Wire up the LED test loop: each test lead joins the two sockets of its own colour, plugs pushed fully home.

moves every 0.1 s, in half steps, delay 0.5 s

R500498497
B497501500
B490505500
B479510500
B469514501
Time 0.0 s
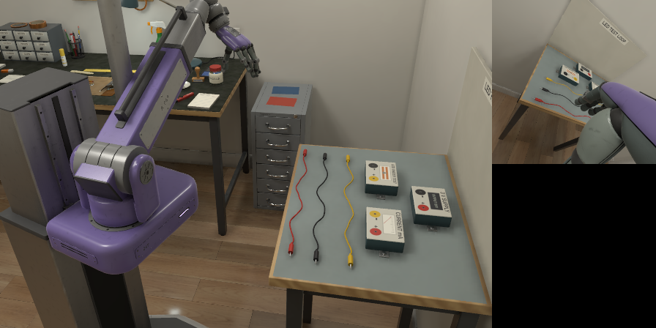C532 R495627593500600500586500450093t515490622i521603619m504605623r487605619l472601598e461587582

B461518501
B454522501
B448525501
B444526501
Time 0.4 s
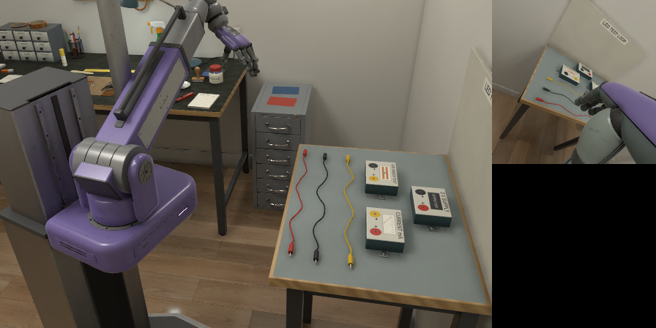C532 R493627595500600500586500450093t515490622i521603619m504605623r487605619l472601598e459587584

B442526501
B442527501
B444526501
B449524500
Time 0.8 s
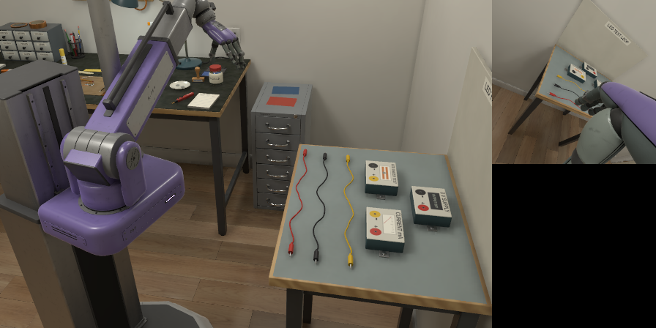C532 R482627612500600500587500450093t515490622i521603619m504605623r487605619l472601598e449587599

B455521500
B462518501
B470514501
B479510500
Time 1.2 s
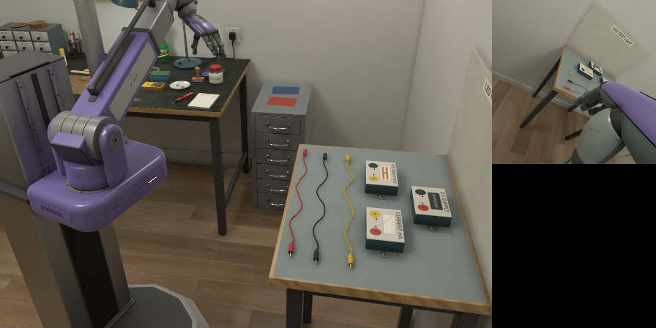C532 R465627636500600500587500450093t515490622i521603619m504605623r487605619l472601598e433587622

B490505500
hold
hold
hold
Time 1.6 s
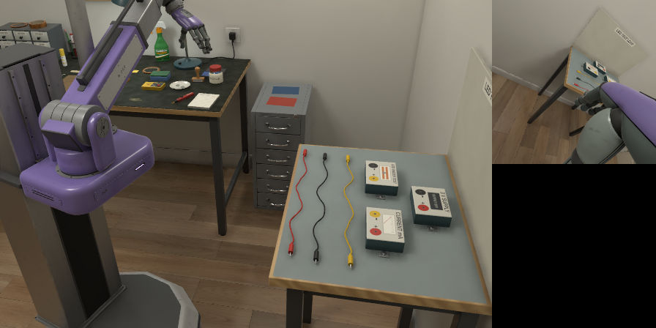C532 R453627652500600500587500450093t515490622i521603619m504605623r487605619l472601598e420587639

hold
hold
hold
hold
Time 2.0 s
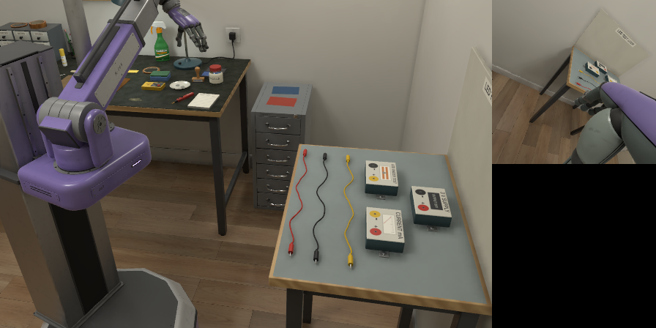C532 R451627656500600500587500450093t515490622i521603619m504605623r487605619l472601598e417587645

Rm500498500
Ri498500500m500480500r500490503l500497501
Ri496500500m500457492r500466500l501481506
Ri495500500m502442473r502439482l505454501
Rm502457468r504441460l509440479
Rm502479478r504467465l509454468
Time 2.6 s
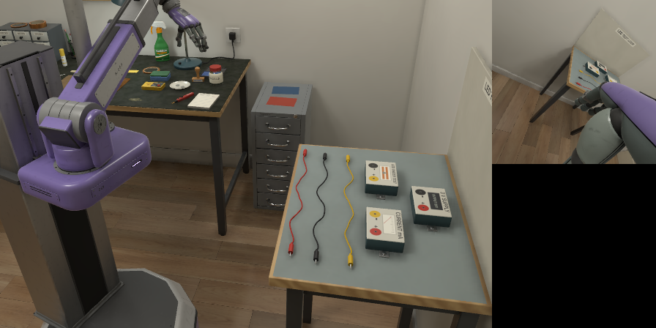C532 R451627656500600500587500450093t515490622i521603619m504605623r487605619l472601598e417587645

Rm501494492r502489480l506479476
Rm500496493r500498492
Rt500501500r501498493l501499494
R518506472496498501500t500504500i500496501m500498496
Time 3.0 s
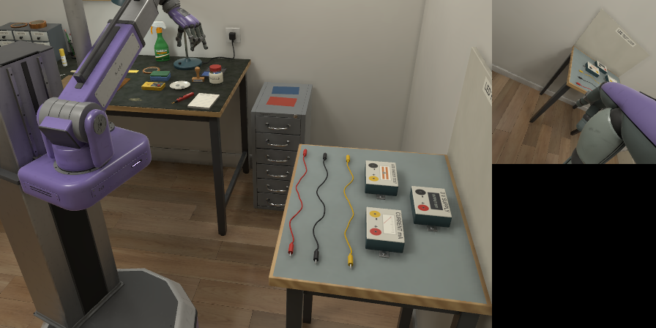C532 R451627656500600500587500450072t515490622i517603619m505550607r487553612l474567604e417587645

R541518436491496503500t500508500i499493502
R557526409490496504500t500510500i499491502l501500499
R560528404490496504500t500510500i500493502
R560528406487496504500t500510495i500493500
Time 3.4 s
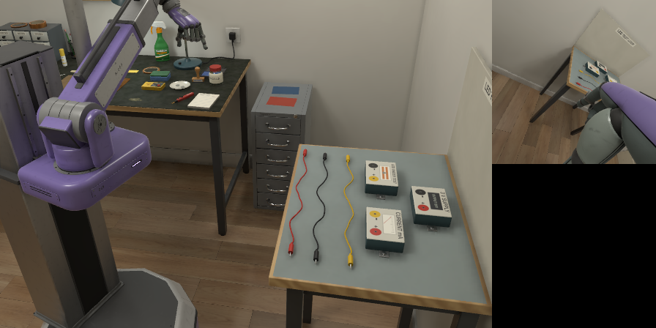C532 R451627656500600500587500450065t515490622i516603619m506538589r491533583l481533575e417587645

R560528406486496503500t500511488i500492494
R561526405486496503500t500509487i500490488
R560526406489496503500t501508490i501490485
R560526406489496503500t501509494i501490490
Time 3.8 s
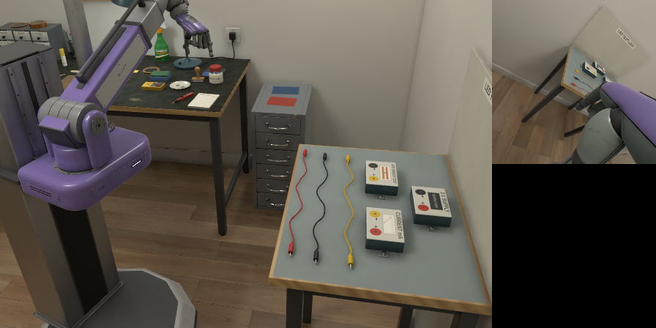C532 R459631643498600494588499452051t515499622i515595621m506536587r492532578l482533571e423591636

R560526406487496504500t501510495i501490495
R560526406486496503500t501510497i501490499
R561528408486496503500t501510498i501491499
R561528405487496501500t501503499
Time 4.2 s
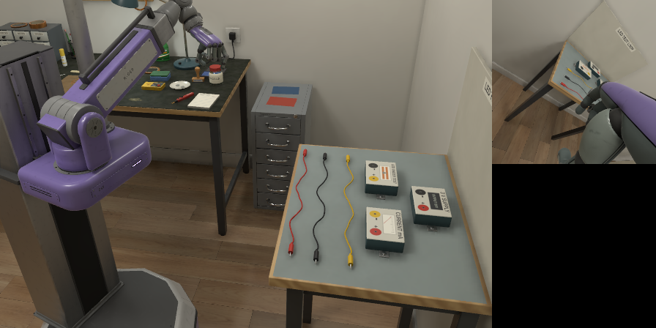C532 R472637623495599485589498455032t515513610i515583613m506536587r492532578l482532571e433597622

R561528405489496503500i501495499
R560526406487494504500t500499500
R560526406486494503500t500502501
R557526406487496501500t500504500
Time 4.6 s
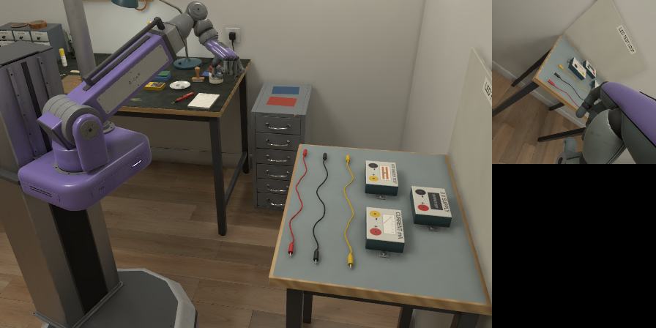C532 R484643604493597477591497458014t517525604i517571606m506536587r492532578l482532571e443602609

R556528405487496501500t500502499i500497499m500500499
R550526402486496503500t500499500i499500500m500501500
R543526398486496503500t500499500i500499500m500500501
R537526395489496503500t500501500i500501500m500500501
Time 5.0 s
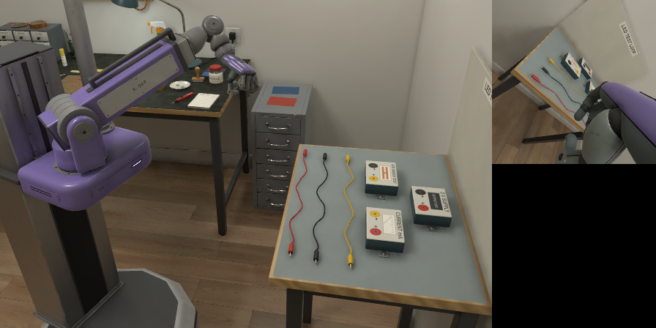C532 R496649585490594468592497462008t518527604i518565605m506536587r492532578l482532571e453608595

R533526393489494503500t500502500
R532526395487494501500
R532526395487496501500
R532526395489496503500
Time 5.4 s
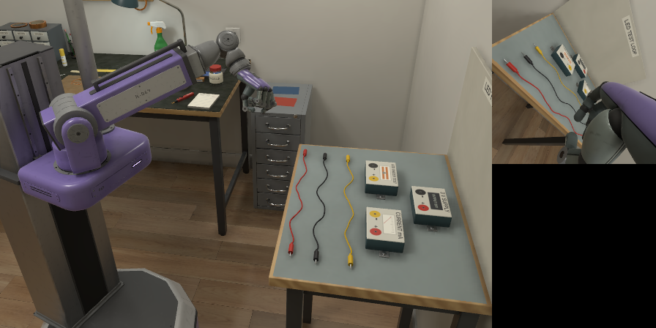C532 R507655565489591460593496465006t518529604i518564605m506537586r492532578l482532571e463614582

R532524395489496503500
R529526392486496503500
R525526393486494503500
R518526391489494503500
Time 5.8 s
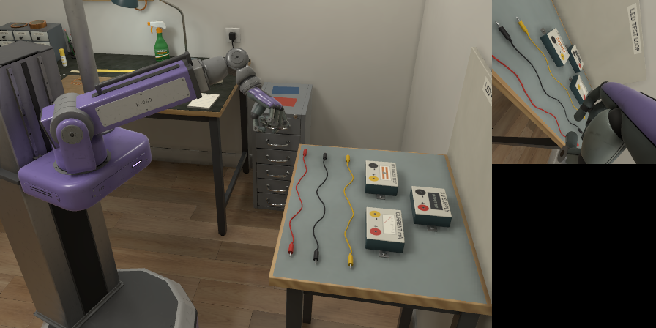C532 R514660543488587452595496468005t518531604i518564604m506536587r492532578l482532571e468620567

R511526390489496503500
R506526388486496503500
R505526390486496503500
R505526390489494503500
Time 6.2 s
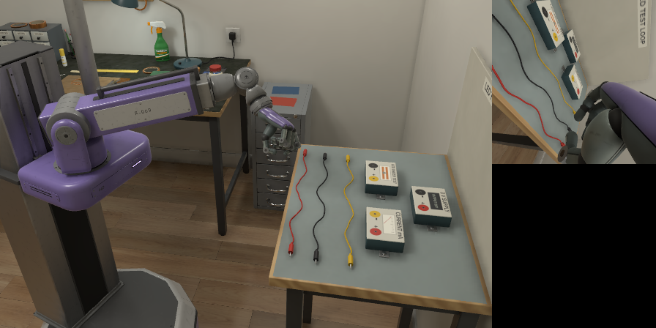C532 R520666521487582445596496471005t518531604i518564604m506536587r492532578l482532571e474626552

R505526390489494503500
R503528391486496503500
R505530395486496503500
R504538415489496503500
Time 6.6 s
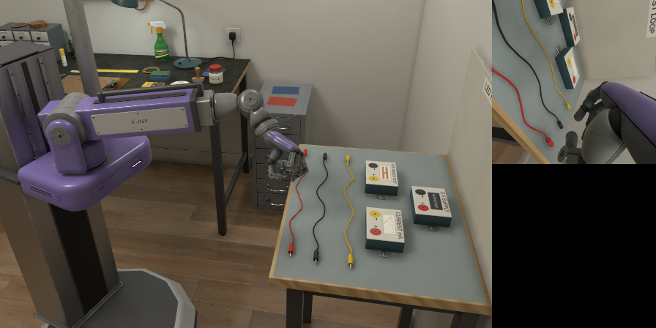C532 R523671498487577438597496475005t518531604i518564604m506536587r492532578l482532571e477632536

R503546436491496503500
R501538463
R499516484497498500500
R499502496
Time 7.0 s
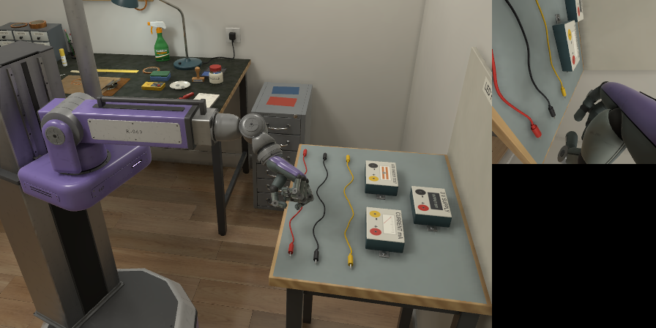C532 R524677475487571431597497478005t518531604i518564604m506536587r492532578l482532571e478639520

hold
hold
hold
hold
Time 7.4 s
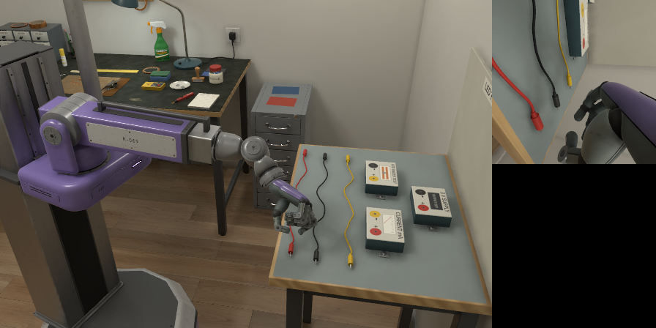C532 R525685464487567427598498480005t518531604i518564604m506536587r492532578l482532571e479647510

R497496500
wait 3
R496516504
R494536508
R494542511
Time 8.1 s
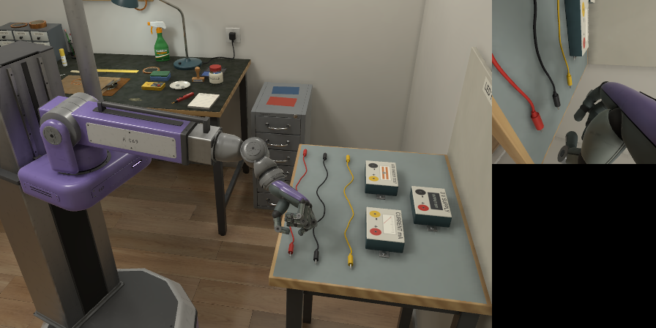C532 R525685463487567427598497481005t518531604i518564604m506536587r492532578l482532571e479648510

R496540510499498499500
R496536507
R497532503
R497522500
R497514500
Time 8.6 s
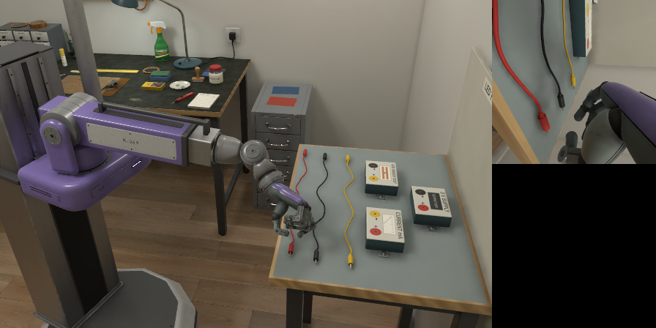C532 R524687464487567427598497481005t518531604i518564604m506536587r492532578l482532571e478650511

hold
hold
R499498499
hold
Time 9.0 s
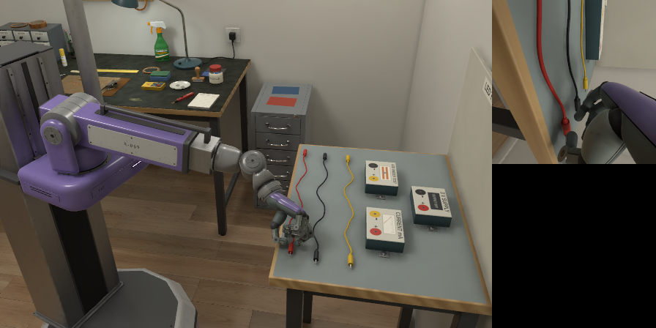C532 R524696466488566426598497481005t518531604i518564604m506536587r492532578l482532571e478657512

hold
R499500499t500503500i500497500
R499502499t500505500i500496500
R499506499i501496499
R499508499i501495499
R499508499t501502500
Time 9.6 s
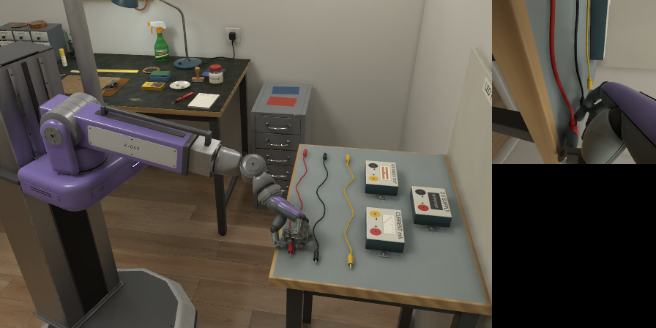C532 R524699466488567426598497481005t518531604i518564604m506536587r492532578l482532571e478659512

Rt501502500
Rt501499500i501495499
Rt501499500i500499500
R497510500t501503498i501496498m500499498r500499498l501500499
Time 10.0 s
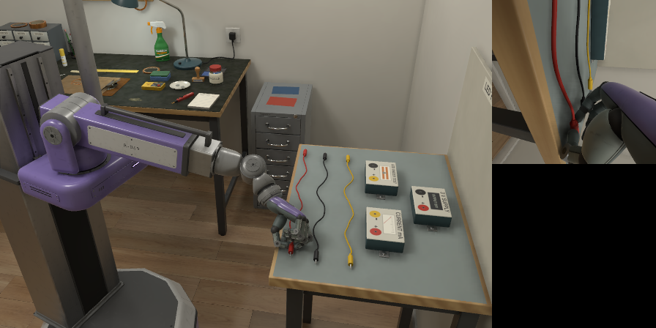C532 R524699466488567426598497481000t517535604i518561604m506536587r492532578l482532571e478659512

R497508500t502507497i502492496m500498496r500499496l501499496
R499498501t502509496i502490495m500498496r500499496l502499496
R499488504m500498496r500499496l502499496
R499474504t501508496m500498496r500499496l502499496
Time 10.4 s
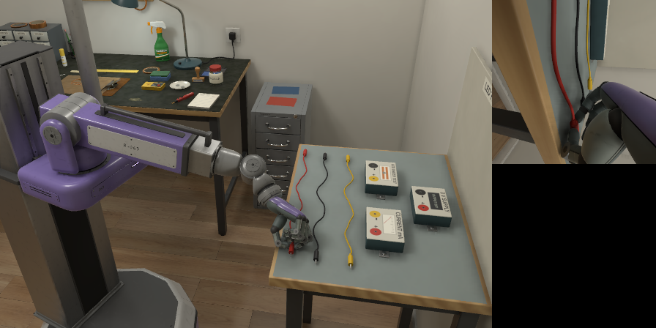C532 R524699466489567426598496481000t517535604i518561604m506536587r492532578l482532571e478659512

R499464504t501506497i501495498m500498496r500499496l501499496
R499458504t500503498i500497499m500499496r500499496l501499496
R499456504m500499496r500499496l500500497
R500470503m501499496r500499496l500500498
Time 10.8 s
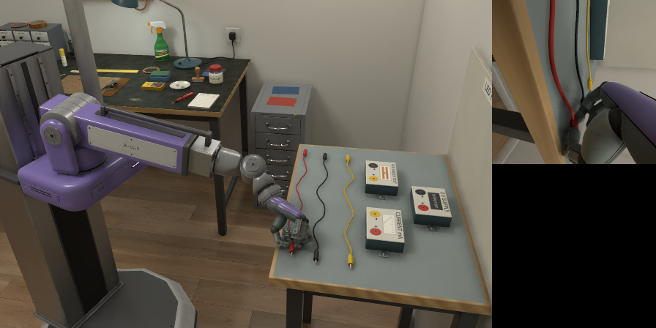C532 R524699466488567427598496481000t517537603i519559603m506534583r492531575l483531567e478659512

Rm500499496r500499496l500501498
R499498499
Rm500500498r500500497
hold
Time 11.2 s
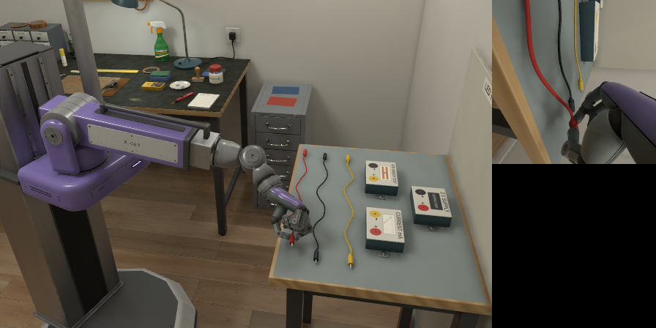C532 R524691467488567426598497481000t517537604i519559604m506532578r492529571l484530561e478654513

R508492500506508492500m500501498r499501498
R527482499517520478500
R541476499526530467500
R547474499529534461500
R548472501528534462500t501505497i501496497m500500499r500500497l501500500
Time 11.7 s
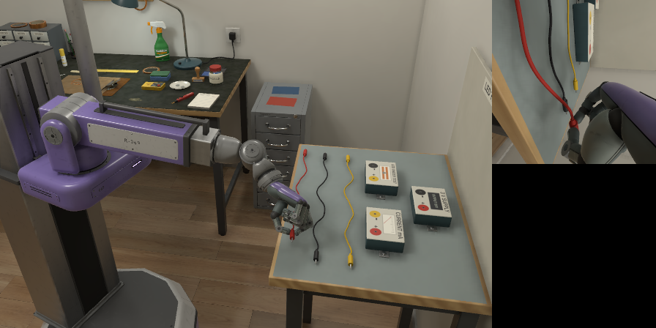C532 R524689468488567426598497481000t517537604i519559604m507532574r492528566l483531558e478651513

R548472501528534462500t501506497i501495497
R547472499528534462500t501507496i501494497m500500499l501500499
R547474499528534460500t501508495i501493496m500500499
R545476501526534461500t501509495i502492496
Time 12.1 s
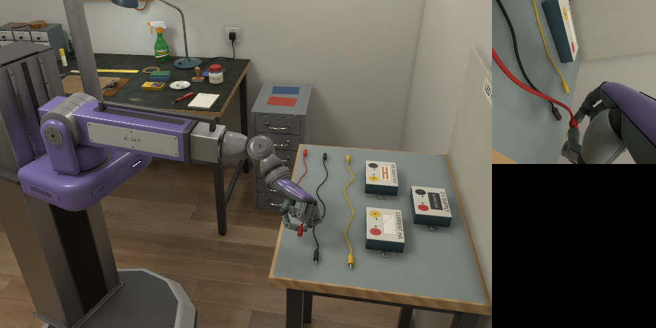C532 R530686468490578438592484465000t517537604i519559604m507532572r492529566l483531558e483648513

R547478502528534462500
R547482502528534462500t501510494i501491495
R548486501529534461500i501491495
R547490499529534461500
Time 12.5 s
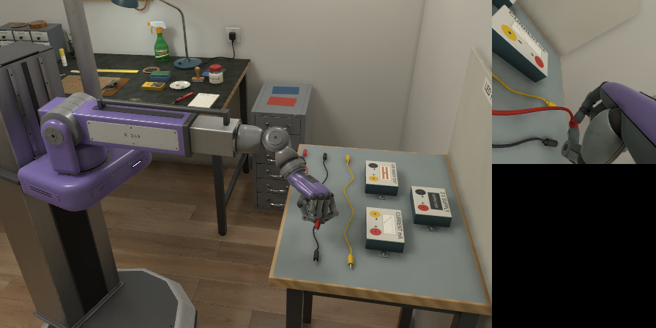C532 R541681469500590456574471439000t517537603i519559604m507532571r492529565l483531557e492643511

R547492499529534461500
R545494501528534462500
R545494501528534462500
R547494502528534462500
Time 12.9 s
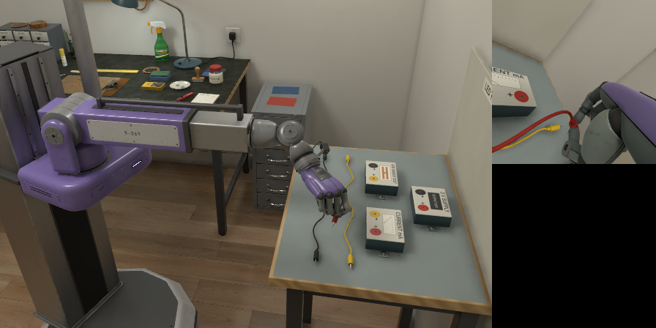C532 R552677470517595473547468418000t517537603i519558604m507532570r492529564l483531556e502639510

R547496502528534462500
R542502501528534462500
R534514501526532464500
R527524502520526469500
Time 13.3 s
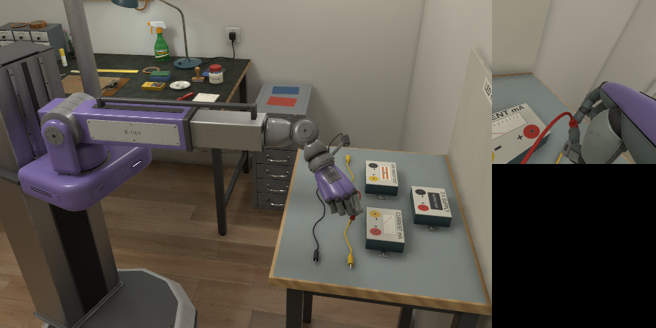C532 R563676471537592486517478404000t517537603i519558604m507532570r492529564l483531556e510638509

R518534502516518479500
R508530500510510487500t502507496i501495498m500500499
R501514499t501505497i500497499
Rm500500501l500500501
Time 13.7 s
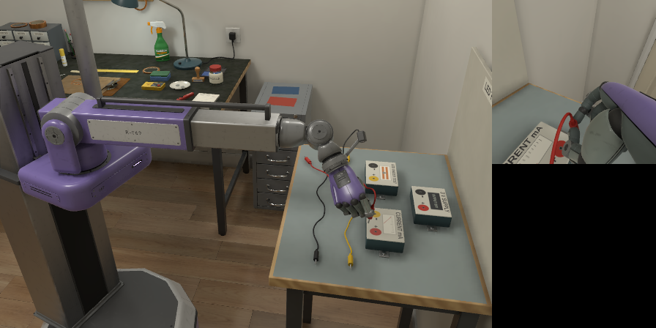C532 R573676471558581491489497401000t517537603i519558604m507532570r492529564l483531556e519639509

Rt501505497
hold
hold
hold
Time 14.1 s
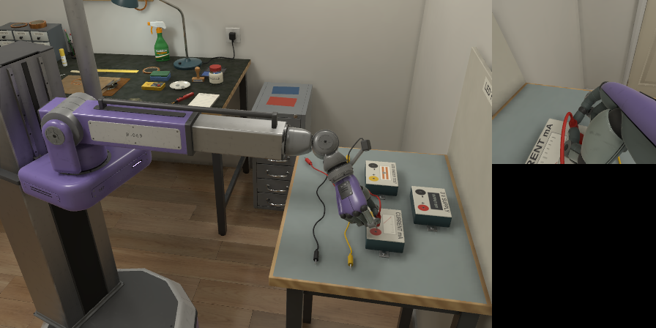C532 R578683472568573491478509403000t517537603i519559604m507532570r492529564l483531556e522645509

hold
hold
hold
R494500500499502501500
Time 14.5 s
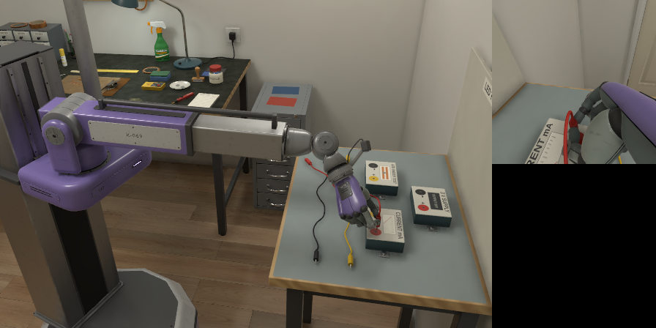C532 R578683472568573491478509403000t517537603i519559604m507532571r492529564l483531557e522645509

R493504501
R496506501499500501500
R497506500
R499506499
R496504499
R496502499
hold
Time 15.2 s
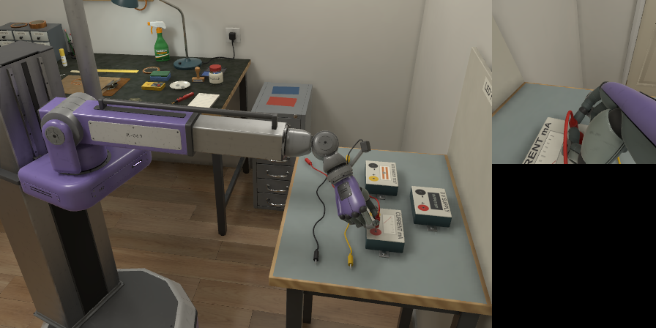C532 R577684472567574490478508403000t517537603i519559604m507532571r492529564l483531557e522646510

R499498499
hold
hold
R499500499t501506497i501495497m500500501l501500502
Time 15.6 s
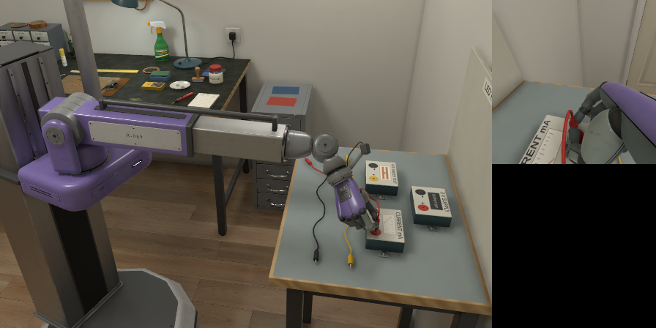C532 R577685472567574490478507403000t517537603i519559604m507532571r492529564l483531557e522647510

Rt501509495i502492495
R499502499m500501500l501500501
Rm500500499
R499502499t501510494i501491496l501500500
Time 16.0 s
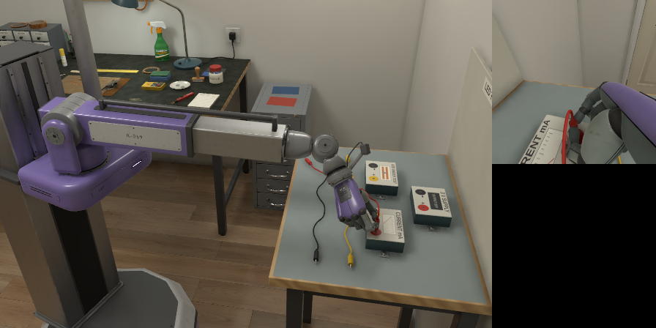C532 R577685472567574490478507403000t518537603i519559604m507532571r492529564l483531557e522647510

R497504497t501512493i501490495
R499508499t502514491i502488493
R499508499t502516490i503487492
R499506499t502518488i503485490
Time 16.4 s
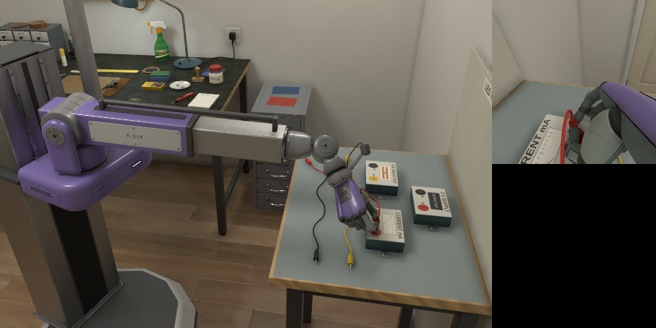C532 R577686472567574490478507403000t518537603i520559604m507533571r492529564l483531557e523648510

Rt502520486i504484489
hold
Ri503485490
hold
